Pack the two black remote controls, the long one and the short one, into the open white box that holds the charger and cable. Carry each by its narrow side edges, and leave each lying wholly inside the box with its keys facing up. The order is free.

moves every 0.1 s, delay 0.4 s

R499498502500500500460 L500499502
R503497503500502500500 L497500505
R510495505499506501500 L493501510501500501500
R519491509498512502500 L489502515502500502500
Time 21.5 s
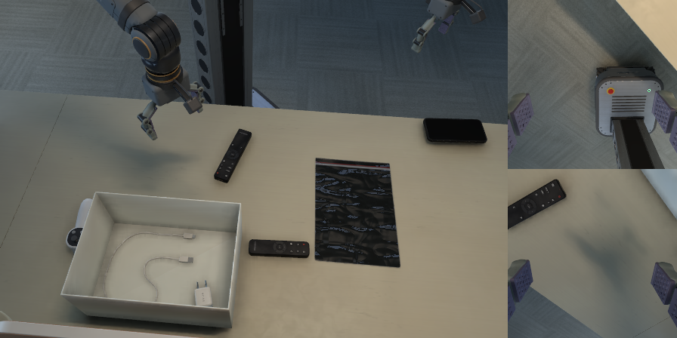C557 R460675393500600500424500435106e409576441 L620686475500600500424500435106e567634537

R527487513496517503500 L488502517
R532482517495521503500 L490501514502500502500
R532479520493523502500 L495501509
R531477521493524500500
R528476522492525499500
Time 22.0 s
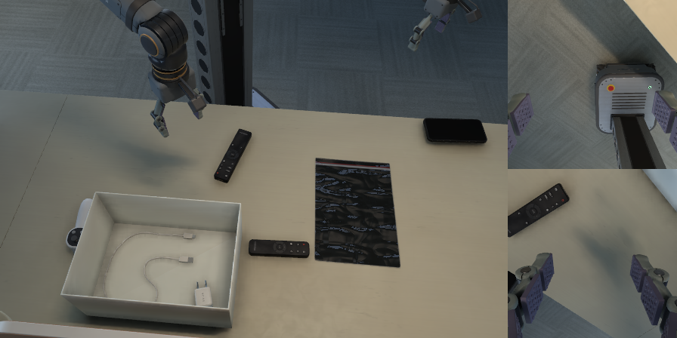C557 R465673395498600498418498443066e408587446 L617686479499600502424500435106e565636540

R526475523493524498500
R524474524492524498500
R523473525492524497500
R522473526492524496500
R520472526493524495500
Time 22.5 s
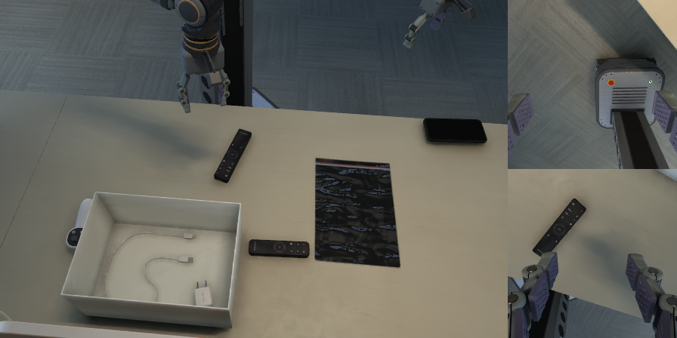C557 R478664403496599489403493475066e410596448 L616687480498600503424500435106e564636541

R518472525493523494500
R517472525493523493500
R515472525493522493500
R513475523494520494500
R510480518495515495500
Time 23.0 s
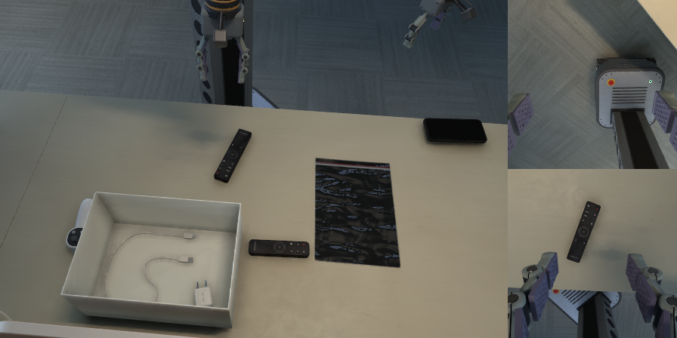C557 R487653413496598480400498510066e412603450 L616687480498600503424500435106e564636541

R506487512497510496500
R502493507498505498500
L499499501
hold
hold
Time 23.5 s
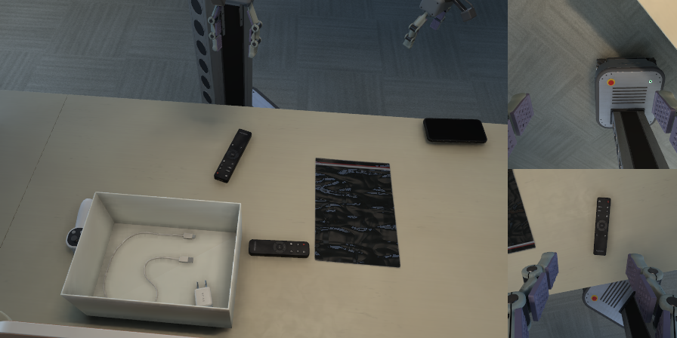C557 R493643421499596472407509535066e419616455 L616687481498600503424500435106e564636541

R499499501
hold
hold
L500499502
hold
hold
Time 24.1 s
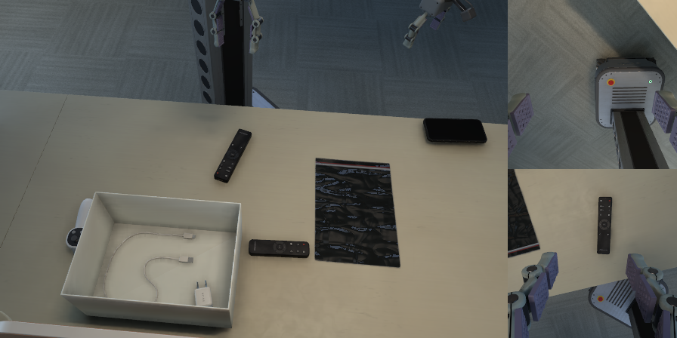C557 R493643421499596472407509536066e420617456 L615687480498600503424500435106e564636541

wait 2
R499501501 L500501502
R499505501e502509501 L500505502e501506500
R499511501e502515501 L500511502e501512500
R499516501e502521500 L500516501e500519499
R500521501e502524499 L500521501e500523499
R500525501e502528501 L500525500e500526499
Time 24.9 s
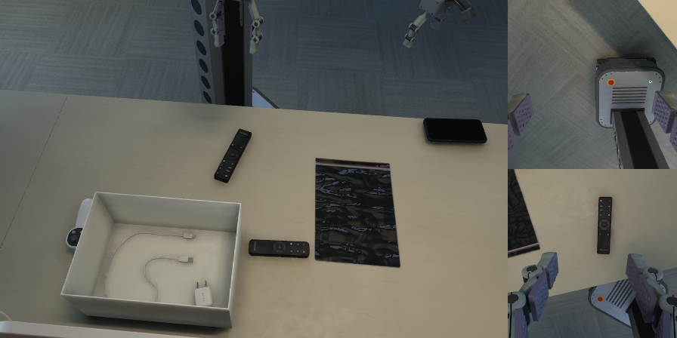C557 R493644421499596472407509536066e420617456 L616687481498600503424500435106e564636541

R499530501e503533504 L499530501e500527499
R499533502e503535507 L499533501e500527500
R499531502e503533505 L500531501e500527500
R499528502e502530502 L500528501e501527500
R499525501e502528499 L500526501e501527499
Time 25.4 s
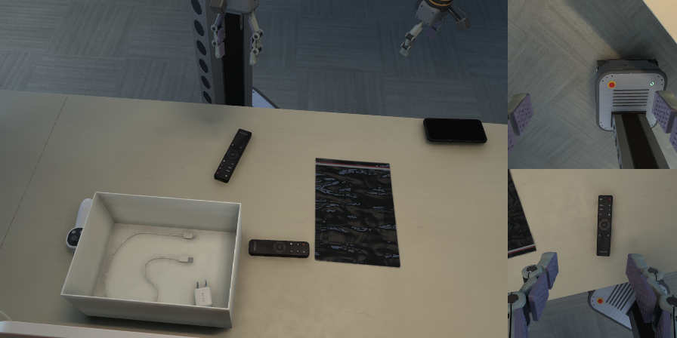C557 R493653421499596472407509536066e420627457 L616697481498600503424500435106e564646541

R499525501e502528499 L500526501e500527500
R499526501e502529500 L500527501e500527500
R499527501e502530501 L500528501e500527500
R499526501e502529500 L500527501e500527500
R499527501e502529501 L500527501e500527500
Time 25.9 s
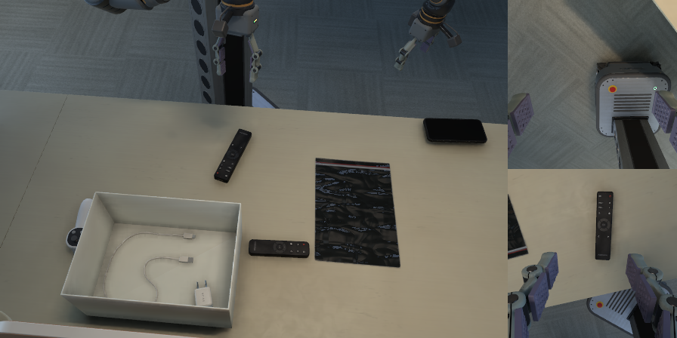C557 R493666421498596472407509536066e420640458 L616709481497600503424500435106e564657541

R499526501e501528500 L500525501e500527500
R499525501e501528499 L500525501e500527499
R499526501e501528500 L500526501e500527499
R500525501e501528500 L500526501e500527499
R500527501e502529501 L500527501e500527500
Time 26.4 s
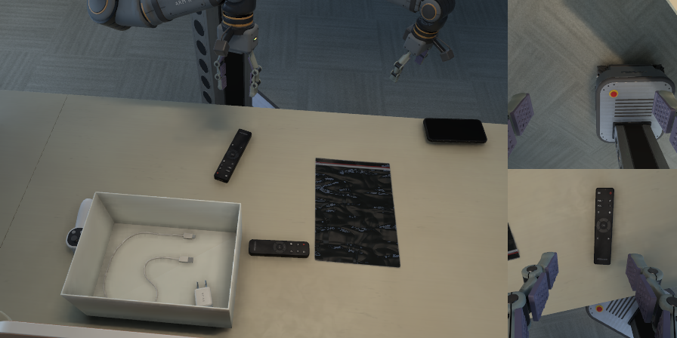C557 R493677421498596472407509536066e420651458 L616721481498600503424500435106e564669541

R500525501e501528499 L500525501e500527500
R499526501e501528500 L500526501e500527500
R499526501e501528500 L499526501e500527500
R499527501e501529501 L499527501e500527499
R499526501e501529500 L499526501e500527499
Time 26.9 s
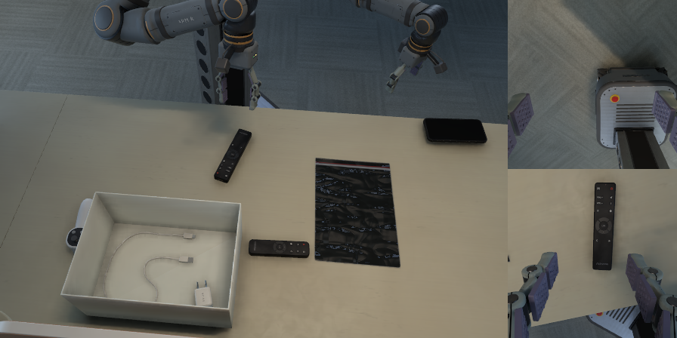C557 R493688421499596472407509536066e420662458 L616732481498600503424500435106e564680541

R499526501e501529500 L500527501e501527499
R499526501e501529500 L500527501e501527500
R499526501e501528500 L500526501e501527500
R499526501e501528500 L500525501e501527500
R499526501e501528500 L500526501e500527499
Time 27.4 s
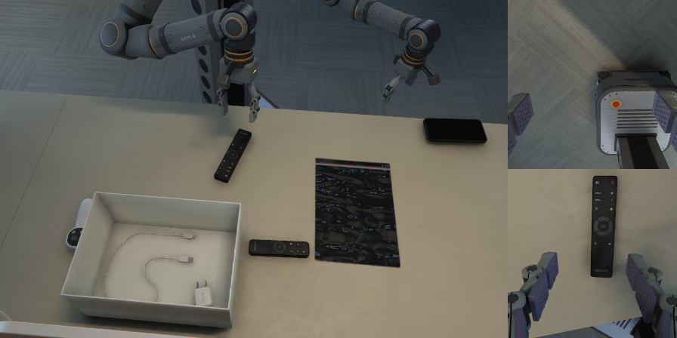C557 R493700421498596472407509536066e420674458 L615743481498600503424500435106e564691541

R499525501e501528500 L500526501e500527499
R500523501e501526497 L500524501e501527499
R500518501e500522494 L500519501e501526499
R499513501e500516494 L500513501e501520499
R499508501 L500508501
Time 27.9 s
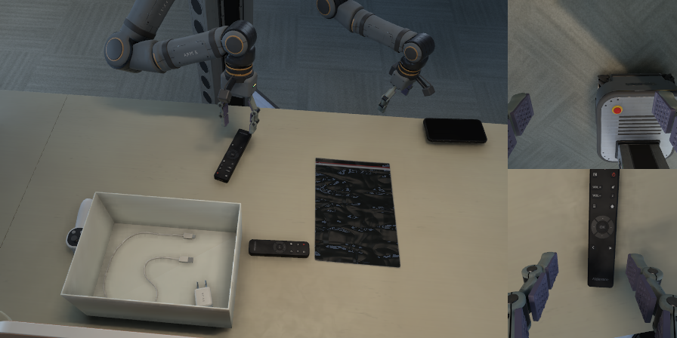C557 R493711421498596472407509536066e420685458 L616755481498600503424500435106e564703541

hold
hold
hold
hold
R494507495499500501500
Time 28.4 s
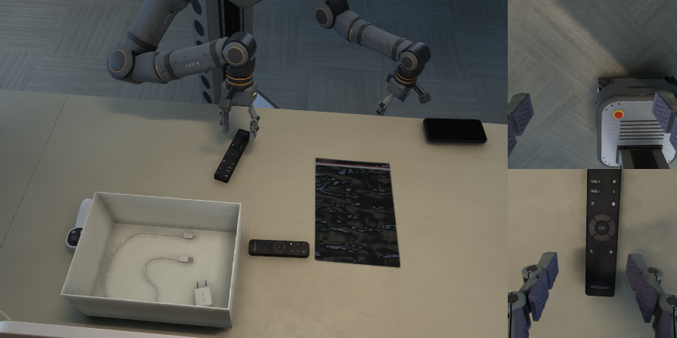C557 R493717421499596472407509536066e420691456 L616760481497600503424500435106e564710541

R489516489498501503500
R486528485
R488535487498501503500
R492534492
R496528497
R499516500
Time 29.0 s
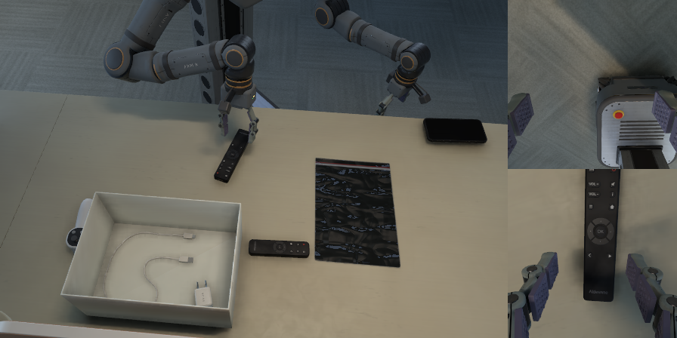C557 R491720419497596471407508537066e417689457 L616760481497600503424500435106e564710541

R500507501
hold
R499500501499500500460
R499499501500500500460
R500499501500500500460
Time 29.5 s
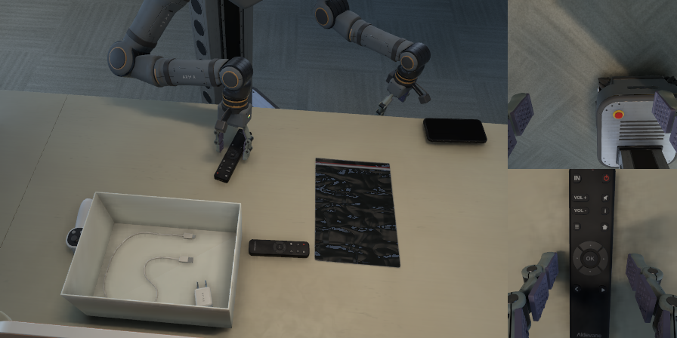C557 R488732416495595470407507537066e419695465 L616760481498600503424500435106e564710541

R500499501500500500460
R500499501500500500460
R500499501500500500460
hold
hold
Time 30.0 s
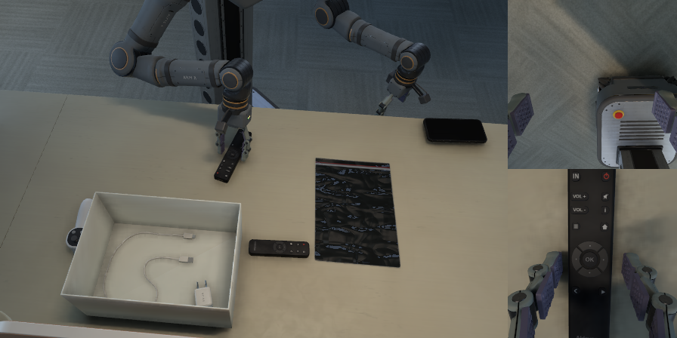C557 R488732416494595469407506537046e419696465 L616761481498600503424500435106e564710541

hold
hold
hold
R499499501
R499499502
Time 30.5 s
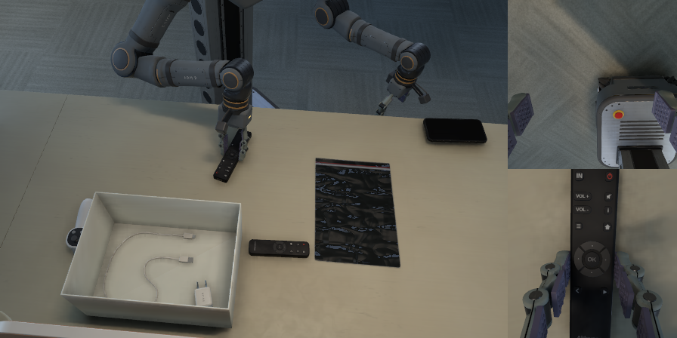C557 R488732416494595469407506537040e419696466 L616761481498600503424500435106e564710541

R499498502
hold
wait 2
R499489501
R500477500
R503459496500500499500
